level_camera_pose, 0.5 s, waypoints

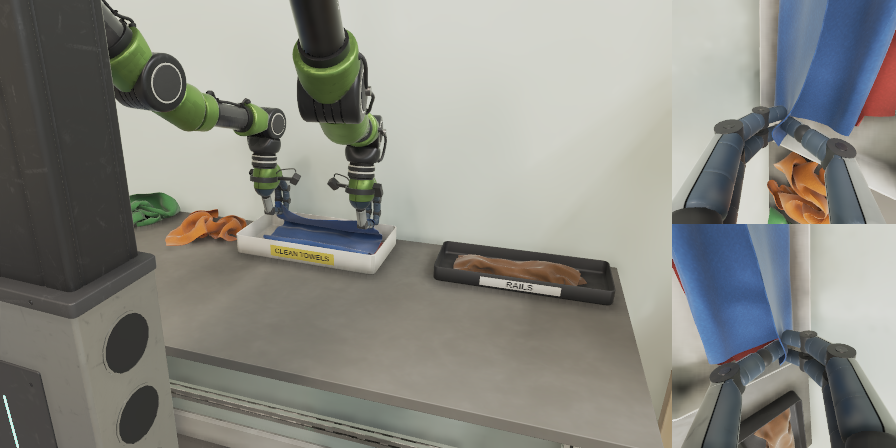R 79 488 1244, 19 86 47, 33 -51 80, 0, tips 0 -7 143, 12 6 145, -12 5 145. L -144 487 1336, 19 86 47, -32 51 -80, 0, tips 0 5 143, 12 -6 145, -12 -6 145. Base. Camera 566, 0 37 93, 100 0 0
R520622561519586547533449580000t500500500i500500500m500500500 L464622584519586547468551420000t500500500i500500500m500500500 B500500500

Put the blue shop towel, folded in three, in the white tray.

R517626555518589543534454582000t500510495i500494498m500492497 L461626577517589543467546418000t500491495i500508496m500507497
